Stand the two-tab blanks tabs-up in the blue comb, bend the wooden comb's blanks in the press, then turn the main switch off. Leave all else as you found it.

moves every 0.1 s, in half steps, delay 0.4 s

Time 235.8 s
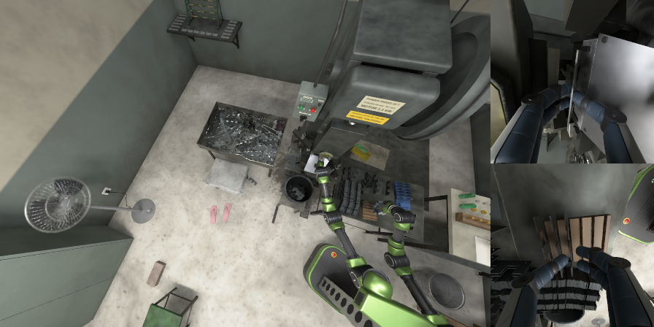C570 R721846270489599499481497402012t500485645i512514647m488514646e730842184 L634842379532532589490595469000t500507644i512494646m488494646e634834254

R496528500 L501500508
R498528498 L503502510
R500526496500500500500 L505502512
R501522492 L505500512
R499518490 L505500510
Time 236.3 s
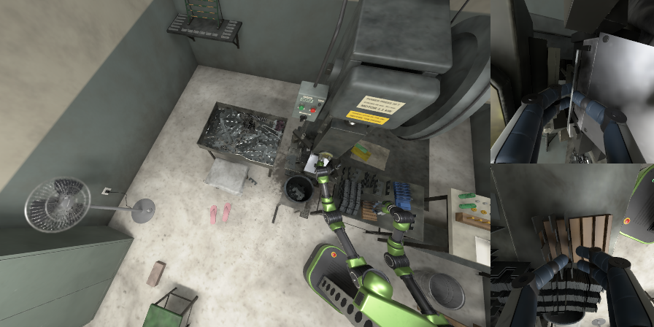C570 R720848270490599499480497402012t500485645i512514647m488514646e730842183 L634842379532532589491595469000t500507644i512494646m488494646e634834254

R499516488 L505498508
R499514490
R498510494
hold
hold
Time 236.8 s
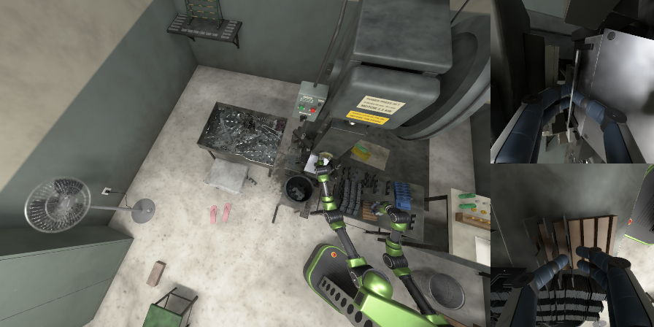C570 R720853269490599499480497402012t500485645i512514647m488514646e730845182 L635843382532532589491595469000t500507644i512494646m488494646e635830255

hold
hold
hold
hold
hold
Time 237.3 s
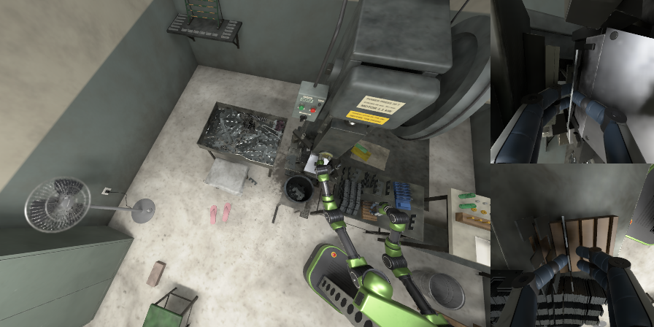C570 R720855269490599499480497402012t500485645i512514647m488514646e730847181 L635843383532532589491595469000t500507644i512494646m488494646e635829256

hold
Rt500505500i500495500m500496500 Lt500484492i500518491m500515493
R502500500 Lt500495498i500505498m500505498
Rt500500499i500495500m500496500 L500498494t500501500i500499500m500499500
R502498502t500499500i500495500m500495500 L499498488t500502500i500498500m500498500
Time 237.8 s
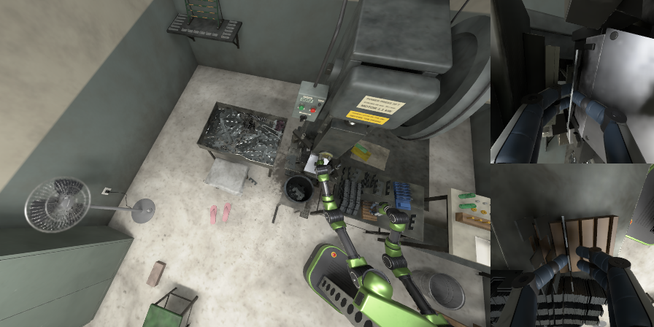C570 R720855269490599499480497402012t500485645i512514647m488514646e730847181 L635843383532532589491595469000t500507644i512494646m488494646e635829256

Rt500498500i500495500m500495500 L495496482t500503500i500497500m500497500
R502498502i500495500m500495500 L492494475t500504500i500495500m500496500
Rt500503499i500498499m500498499 L487492461t500505500i500494500m500495500
Rt500512495i500492496m500492496 L480490442
Rt500521489i500484491m500485492 L476482422502500500500i500496500m500496501
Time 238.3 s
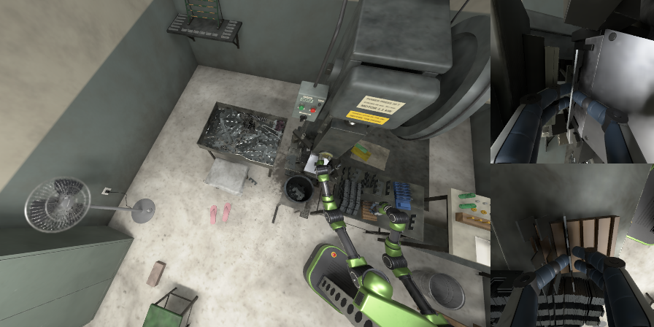C570 R720855269490599499480497402004t500487645i512508647m488509647e730847181 L635843382532532589491595469001t500509645i512492647m488492646e635830255

R500496498t500526485i500478488m500480489 L472480410504502502500t500501501i500499500m500498501
R500486498t500524486 L473478408
R500472498i500479488m500480489 L476478414506502502500
R500462498 L482484439
R500456498
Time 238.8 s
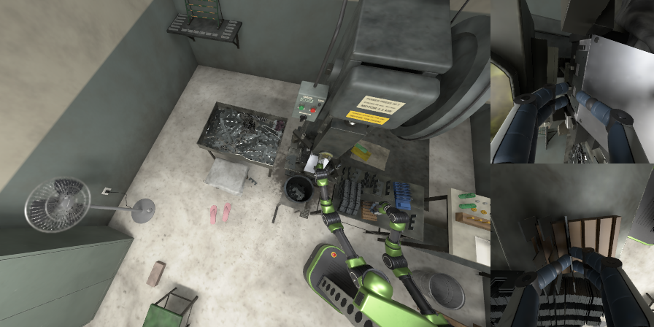C570 R720855270490599499480497402000t500491644i512504646m488505645e730847181 L632841372532531590491595470012t500515645i512486647m488486646e633840251

R500450498
R500448498
R500460496
hold
hold
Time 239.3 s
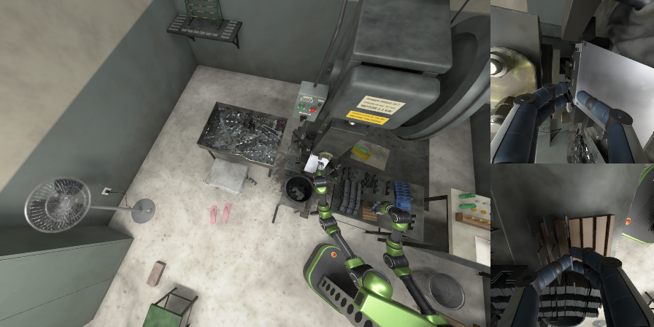C570 R720850270490599499480497402000t500492643i512504646m488505645e730844182 L628839360532530590490596472012t500515646i512486647m488486647e631851244

hold
hold
hold
hold
hold
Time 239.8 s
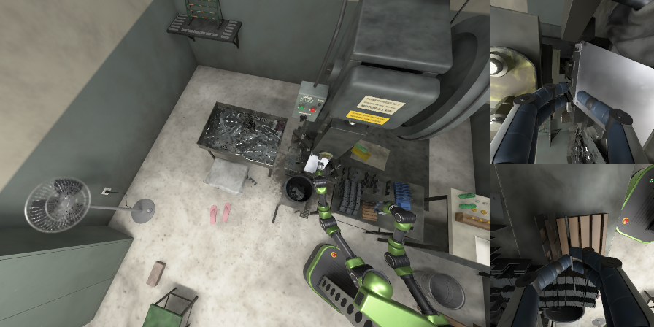C570 R720844270490599499480497402000t500492643i512504646m488505645e730840184 L628839359532529590490596472012t500515646i512486647m488486647e631851244

hold
L500496496
hold
hold
L500496498
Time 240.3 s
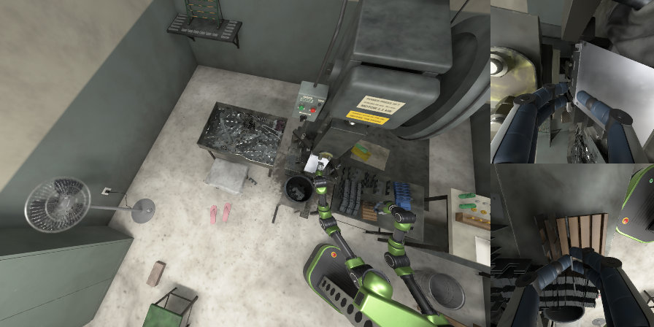C570 R720844270490599499480497402000t500492643i512504646m488505645e730840184 L628839359532529590490596472012t500515646i512486647m488486647e631851244

hold
hold
hold
hold
hold
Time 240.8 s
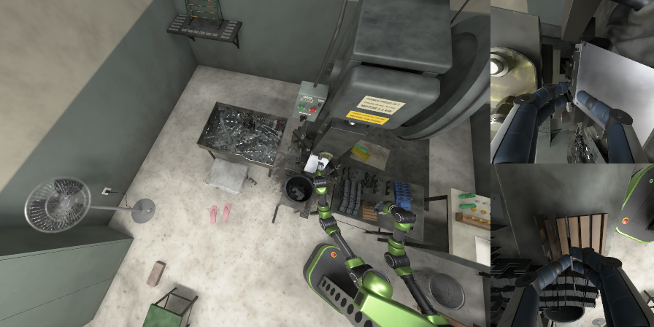C570 R720844270490599499480497402000t500492643i512504646m488505645e730840184 L628838359532529590490596472012t500515646i512486647m488486647e631851244

hold
R498472498 L498500466504500498500t500495500i500504500m500505500
R492450497498502504500 L495504431506500498500t500494500i500505500m500506500
R466444496493506514500 L490510389510498497500t500494500i500505500m500506500
R438458494484510525500 L488512361514498495500t500494500i500505500m500506500
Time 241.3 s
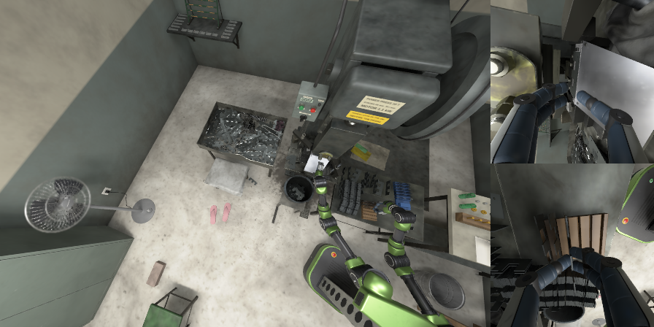C570 R720844270490599499480497402000t500492643i512504646m488505645e730840184 L628838359532529590490596472012t500515646i512486647m488486647e631851244

R416476492479514535500 L487514341519498493500t500495500i500505500m500506500
R408486491475516538500t500522488i500479488 L486516331519498493500t500497499i500502499m500503499
R404492491475516540500 L488520327519498493500t500488494i500509496m500510495
R404494491475516542500 L490524327516498495500t500481489i500514493m500515492
R402496491475516542500 L492536329514498495500t500477486i500518491m500519490
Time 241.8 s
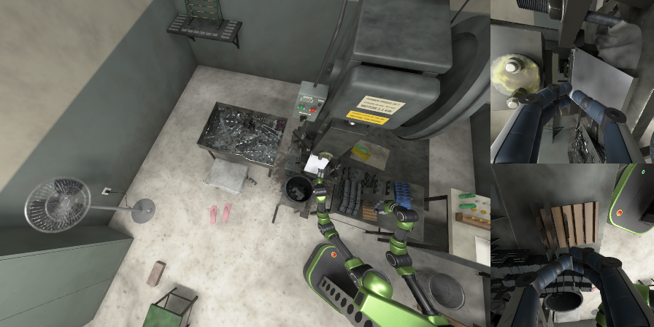C570 R714837269482598494478490403000t500492643i512504646m488505645e729834187 L626840343531523592492597478000t500508646i512492647m488493647e630863235

R402494491477516542500 L492550333512496495500t500485492i500512495m500513494
R403494489475518540500 L496566339510496497500t500493496i500506497m500507497
R403496489475518540500 L497582345508496497500t500499500i500501500m500501500
R403496489475518540500 L500596356506496498500t500502500i500499500m500499500
R402496491475516542500 L502610366502496500500t500501500
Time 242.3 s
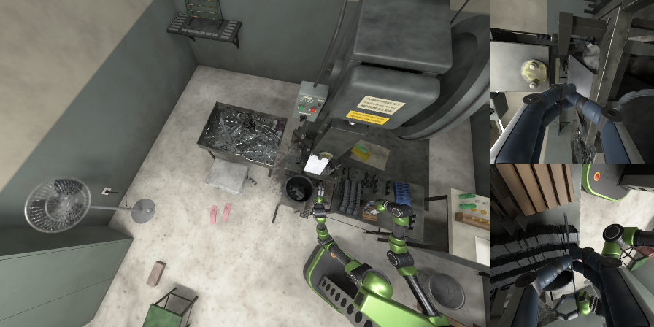C570 R694835268454587481473466410000t500492643i512504646m488504645e726827189 L623845309530512595496599489000t500501643i512497645m488498645e632883209

R402496491477516542500 L505620378498494502500
R403496489475516542500 L506628390492494501500
R403498489475516540500 L505636400488492501500
R405498489475516540500 L504644412482492503500
R411498490477516538500 L505650424476492504500
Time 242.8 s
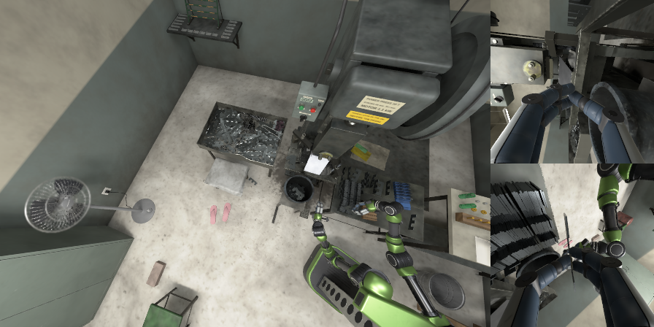C570 R673834266430566475476444421000t500492643i512504646m488504645e723824189 L623863280527507596498600493000t500504644i512495646m488496646e646894176

R422498490480514533500 L505654434471492506500
R446498494486510523500 L504658448465492508500
L503662458459490507500
L504664470455490507500
L504664476451490507500
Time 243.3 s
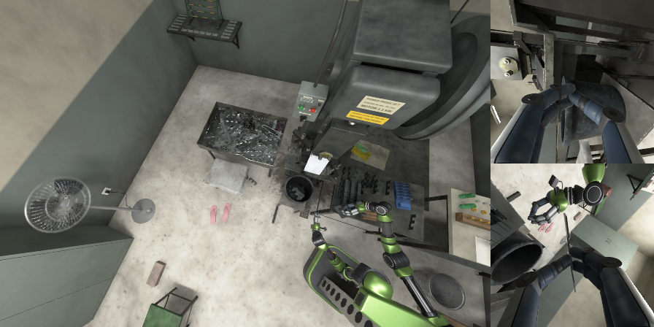C570 R654834264412540474486426434000t500492643i512504646m488504645e719826188 L623892262522518596497598482000t500504644i512495645m488496646e665893152

L503664482451490509500
R500498496 L503662486453490509500
L505660492457492507500
L504656500462492505500
L505652508468492506500
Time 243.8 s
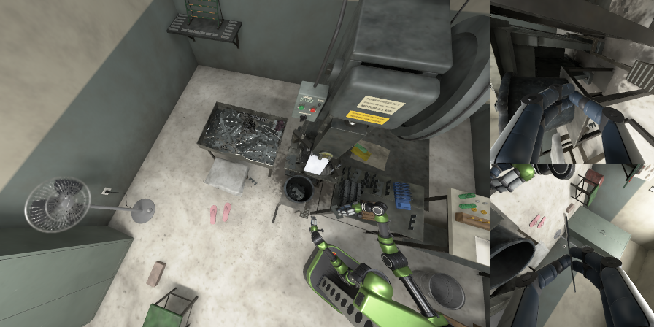C570 R649833264409532476489422438000t500492643i512504646m488504645e717828187 L624925255515545588494589455000t500504644i512495645m488496646e669890145

L505646516472494504500i500501500
L507642521478494502500
Rm500479488 L506638525480494503500
L506636527482494503500
L506630527484496501500
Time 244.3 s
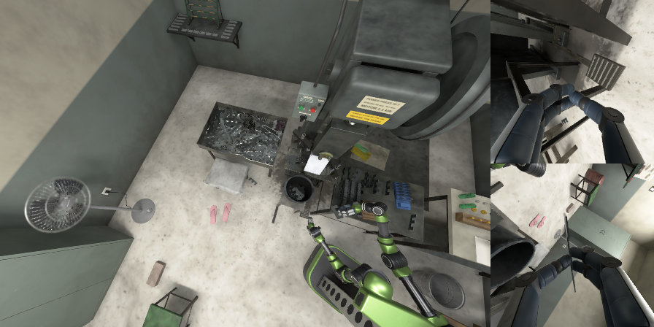C570 R649833264408532476489423438000t500492643i512504646m488504645e717829187 L624958254507568573494574432000t500504644i512495645m488496646e662892149

L505616520m500501500
L503598514494498500500
L502582506
L500570500
L500564498
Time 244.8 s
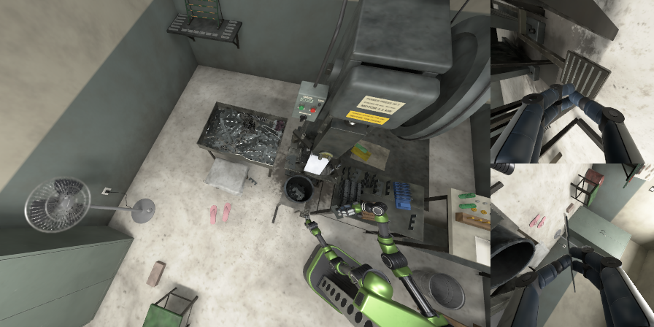C570 R649833264409532476489423438000t500491643i512504646m488504645e717829187 L625987259504577564496564423000t500504644i512496646m488496646e653895163

L500566496t500498499i500505498m500505498
L502574496
L502572496496500500500t500502502i500504499m500505499
L502556496
hold
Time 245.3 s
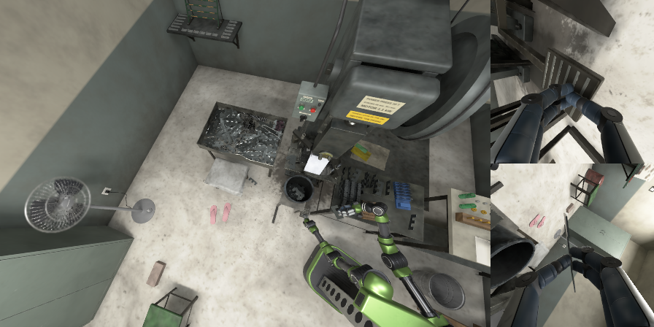C570 R649833264408532476490423437000t500491643i512504646m488504645e717829187 L625999261504577563496563423000t500499641i512494646m488494647e649894175

hold
hold
hold
hold
hold
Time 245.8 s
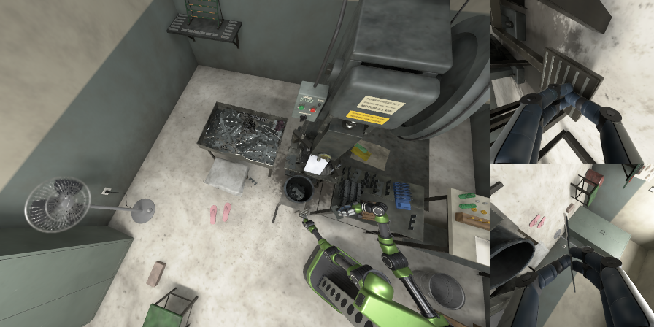C570 R649833264408532476490423438000t500491643i512504646m488504645e717828187 L625999261504577564496564423000t500498642i512493646m488493646e645893184

hold
R496500504
hold
hold
hold
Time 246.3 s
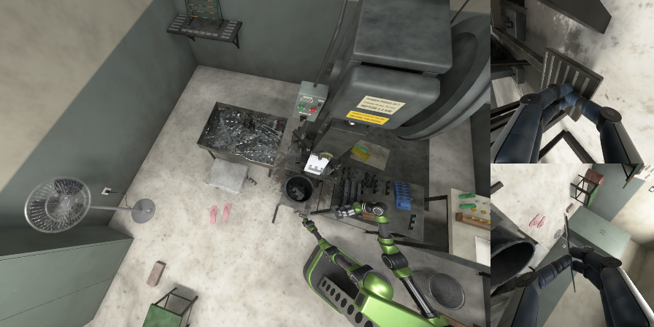C570 R649833264408532476490423438000t500491643i512504646m488504645e717828187 L625999261504577564496564423000t500498642i512493646m488493646e645893184

hold
hold
L502488498
L502456498t500509503i500500499m500500499
L502422496498500500500t500517504i500493500m500493500
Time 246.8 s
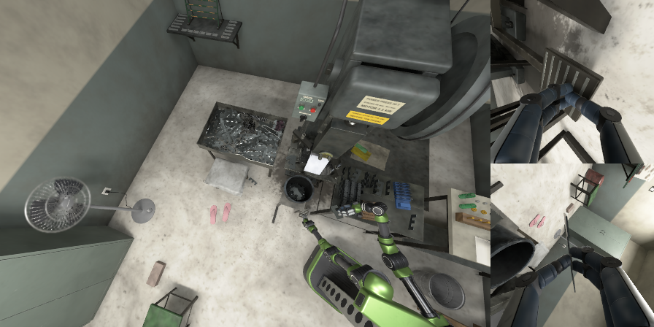C570 R648833264408532476490423438000t500491643i512504646m488504645e717828187 L625999261504577564496564423000t500498642i512493646m488493646e645893184

L500402494500502500500t500521504i500489500m500489500
L497380486506506498500t500524506i500491501m500489501
L494358477514510497500t500525506m500494501
L492334473522514496500t500510502m500498500
L490326467528518496500t500501500
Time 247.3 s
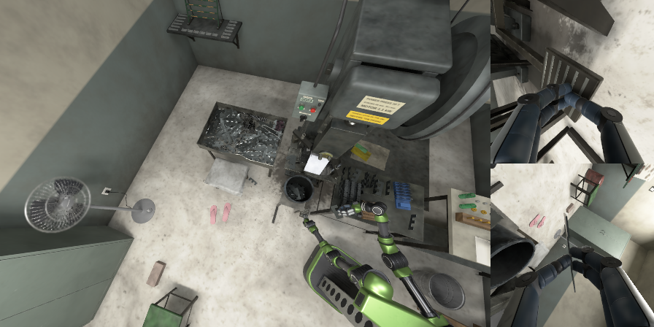C570 R648834264409532475490423438000t500491643i512504646m488504645e717828187 L625999261504577563496563423000t500498639i512489646m488490646e648894177

L490324465532520496500t500496500
L488326465534522494500
L490326469541524493500t500498500
L492328473547528491500
Ri500478487 L495340480551530490500
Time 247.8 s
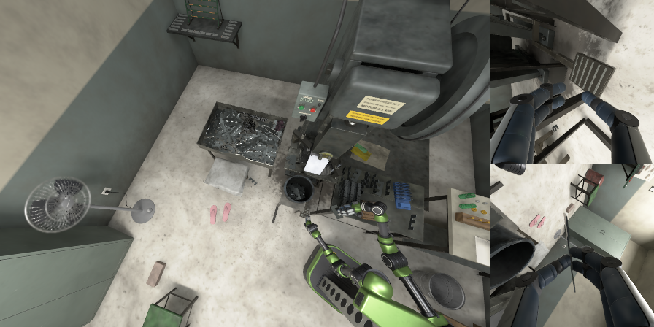C570 R648833264409532475490423438000t500491643i512504646m488504645e717828187 L624973257510570571492571430023t500522646i512482647m488482646e656894158

L495352484553532488500
L497368490555532488500
L498378494557532488500
L498388496557532486500
L498392498555532486500
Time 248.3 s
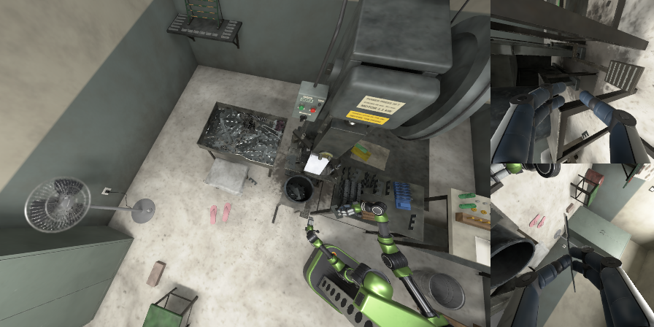C570 R648833264409532475490423438000t500491643i512504646m488504645e717828187 L623939252527547584486588455020t500520646i512482647m488482646e667892150

L500396498555532486500
L500398500555532486500
L500400500555532486500
L500398500555530486500
L500396502553532486500
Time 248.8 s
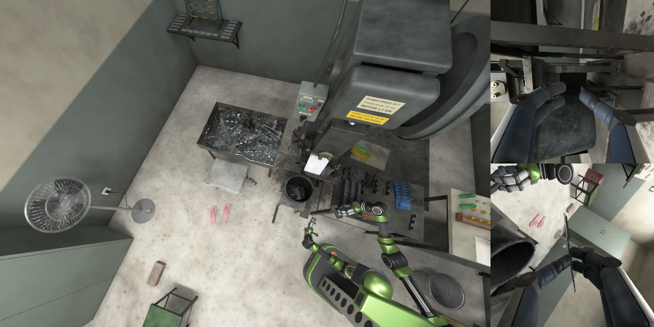C570 R648833264409532476489423438000t500491644i512504646m488504645e717828187 L623916251549511587490599493020t500520646i512482647m488482646e669892155

L502390504553532486500
L505382510553534488500
L507372515551536490500
L511364519549536491500
L512358523545536493500
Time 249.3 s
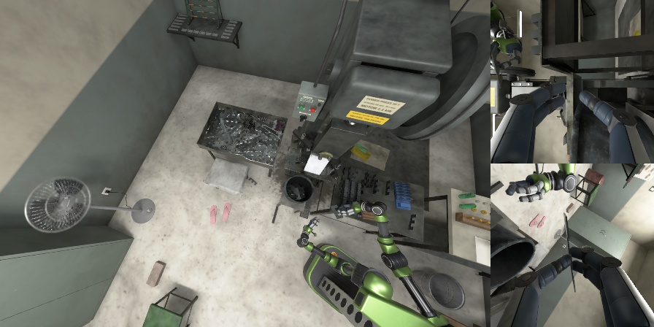C570 R648833264409532476489423438000t500491644i512504646m488504645e717828187 L623895252566476571502595531020t500520646i512482647m488482646e662894162

L514356525542534495500
L516358527538534497500
L522366528534530498500
L528376526528526498500
L540404523520518497500
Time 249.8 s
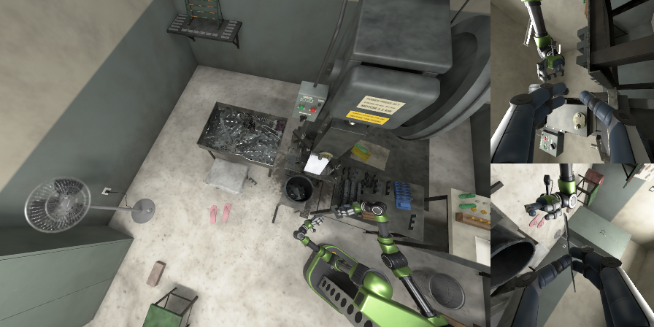C570 R648834264409532476489423438000t500491644i512504646m488504645e717828187 L625868255577452541519579558020t500520646i512482647m488482646e649895170

L547432517
L537462511
Rt500521489m500479487
hold
L502498498500500500500
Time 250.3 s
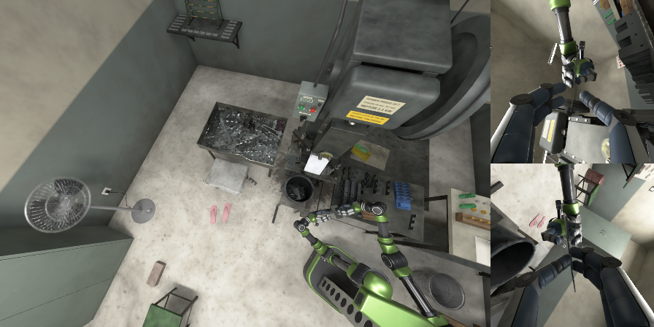C570 R648834264409532476489423438000t500491644i512504646m488504645e717828187 L631844260582445516531566568020t500520646i512482647m488482646e637893182

hold
hold
L500498498
hold
hold
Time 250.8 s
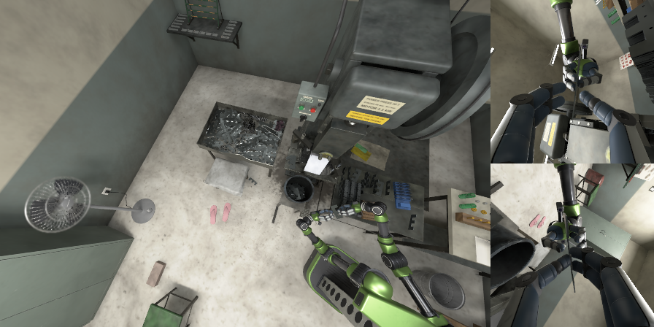C570 R648834264409532476489423438000t500491644i512504646m488504645e717828187 L635840261582444514532565569020t500520646i512482647m488482646e638893183

L500500498
hold
hold
hold
L500498498
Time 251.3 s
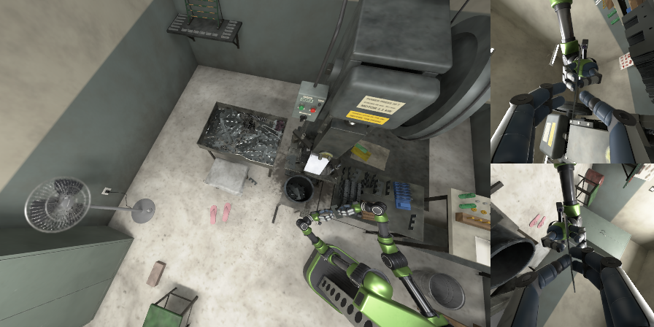C570 R648834264409532476489423438000t500491644i512504646m488504645e717828187 L635840261582444514532565569020t500520646i512482647m488482646e638892183

hold
hold
hold
hold
hold
